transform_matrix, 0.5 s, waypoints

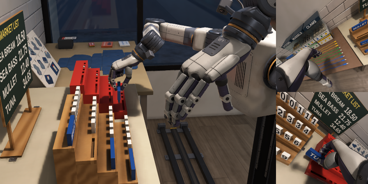R 491 -241 149, 16 -3 -99, 96 -22 16, 7, tips 15 35 124, 24 57 125, 6 57 125, -10 43 56, -22 42 51. L 512 432 365, 0 0 -100, -100 0 0, 96, tips 15 12 123, 21 -106 124, 4 -106 125, -13 -107 122, -28 -104 102. Camera 778 891 620, -28 -88 -39, -95 31 -1
right matrix: 0.221 0.962 0.161 0.491 0.975 -0.218 -0.035 -0.241 0.001 0.164 -0.986 0.149; gripper: 0.007; thumb: 0.015 0.035 0.124; index: 0.024 0.057 0.125; middle: 0.006 0.057 0.125; ring: -0.010 0.043 0.056; little: -0.022 0.042 0.051
left matrix: 0.001 -1.000 -0.001 0.512 -1.000 -0.001 -0.002 0.432 0.002 0.001 -1.000 0.365; gripper: 0.096; thumb: 0.015 0.012 0.123; index: 0.021 -0.106 0.124; middle: 0.004 -0.106 0.125; ring: -0.013 -0.107 0.122; little: -0.028 -0.104 0.102

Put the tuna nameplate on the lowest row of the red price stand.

right matrix: 0.221 0.963 0.154 0.456 0.975 -0.218 -0.035 -0.312 0.000 0.158 -0.987 0.092; gripper: 0.000; thumb: 0.017 0.049 0.120; index: 0.022 0.050 0.122; middle: 0.006 0.050 0.122
left matrix: 0.001 -1.000 0.000 0.511 -1.000 -0.001 -0.001 0.433 0.001 0.000 -1.000 0.365
